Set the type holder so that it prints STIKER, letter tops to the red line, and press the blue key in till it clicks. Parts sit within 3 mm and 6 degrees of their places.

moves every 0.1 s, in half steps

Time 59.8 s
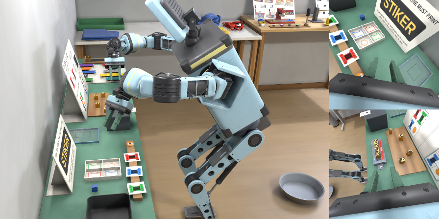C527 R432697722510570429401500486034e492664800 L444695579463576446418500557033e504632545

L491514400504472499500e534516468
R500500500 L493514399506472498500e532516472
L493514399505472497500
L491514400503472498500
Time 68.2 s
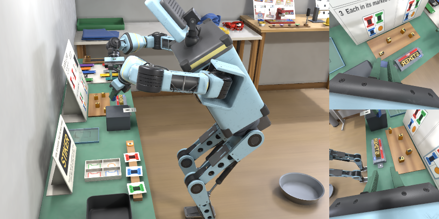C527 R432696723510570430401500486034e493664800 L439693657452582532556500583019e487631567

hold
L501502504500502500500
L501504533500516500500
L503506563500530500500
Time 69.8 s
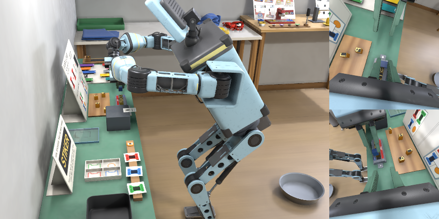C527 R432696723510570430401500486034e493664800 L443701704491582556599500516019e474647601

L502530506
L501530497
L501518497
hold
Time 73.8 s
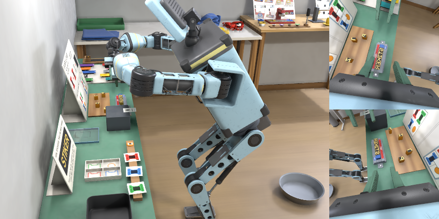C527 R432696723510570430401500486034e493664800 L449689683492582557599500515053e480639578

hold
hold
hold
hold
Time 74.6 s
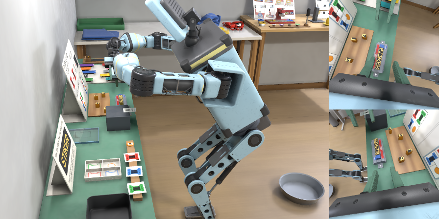C527 R432696723510570430401500486034e493664800 L449689683492582557599500515050e480639578

done
